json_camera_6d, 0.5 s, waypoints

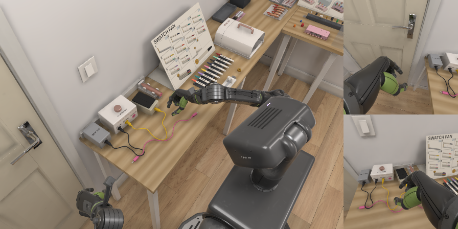R 0 -22 1185, -55 68 48, -43 -73 54, 17, tips 15 25 125, 15 70 126, 6 43 74, -10 40 66, -21 39 60. L -259 266 968, 8 0 100, 99 11 -8, 17, tips 15 -24 124, 15 -69 126, 6 -44 74, -10 -40 66, -21 -39 59. Base. Camera 1119, 1 -60 -80
{"right": {"position": [0.000, -0.022, 1.185], "rotation": [-0.714, -0.094, -0.693, -0.428, -0.726, 0.539], "gripper": 0.017, "thumb": [0.015, 0.025, 0.125], "index": [0.015, 0.070, 0.126], "middle": [0.006, 0.043, 0.074], "ring": [-0.010, 0.040, 0.066], "little": [-0.021, 0.039, 0.060]}, "left": {"position": [-0.259, 0.266, 0.968], "rotation": [0.108, -0.994, -0.005, 0.991, 0.108, -0.075], "gripper": 0.017, "thumb": [0.015, -0.024, 0.124], "index": [0.015, -0.069, 0.126], "middle": [0.006, -0.044, 0.074], "ring": [-0.010, -0.040, 0.066], "little": [-0.021, -0.039, 0.059]}, "base": [0.000, 0.000, 0.000]}

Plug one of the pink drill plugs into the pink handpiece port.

{"right": {"position": [0.000, -0.023, 1.186], "rotation": [-0.714, -0.095, -0.694, -0.428, -0.725, 0.539], "gripper": 0.017, "thumb": [0.015, 0.025, 0.125], "index": [0.015, 0.069, 0.126], "middle": [0.006, 0.043, 0.074], "ring": [-0.010, 0.040, 0.066], "little": [-0.021, 0.039, 0.059]}, "left": {"position": [-0.258, 0.266, 0.968], "rotation": [0.109, -0.994, -0.003, 0.991, 0.108, -0.074], "gripper": 0.017, "thumb": [0.015, -0.024, 0.124], "index": [0.015, -0.069, 0.126], "middle": [0.006, -0.044, 0.074], "ring": [-0.010, -0.040, 0.065], "little": [-0.022, -0.039, 0.059]}, "base": [-0.006, -0.126, -0.002]}
